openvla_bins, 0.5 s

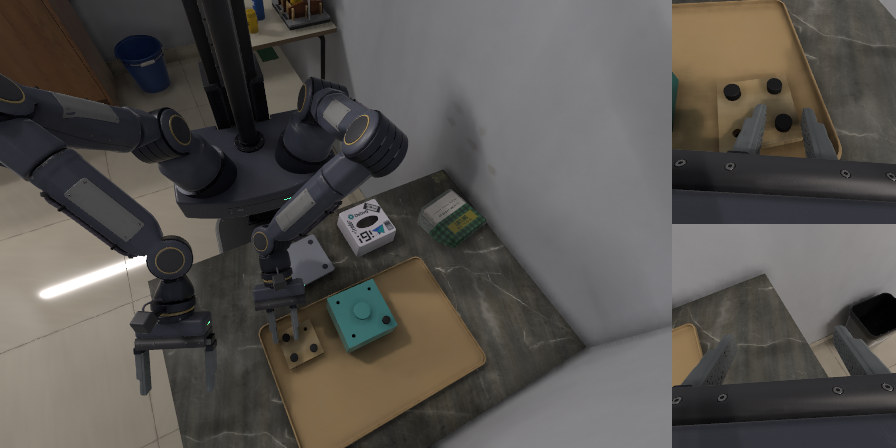R -273 277 576, 2 100 8, -100 2 -7, 99. L -115 253 757, 12 99 8, -98 13 -13, 35. Base. Camera 818, 5 -51 -86

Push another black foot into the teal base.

128 128 128 128 128 128 229 128 128 128 128 128 128 5 128 128 128
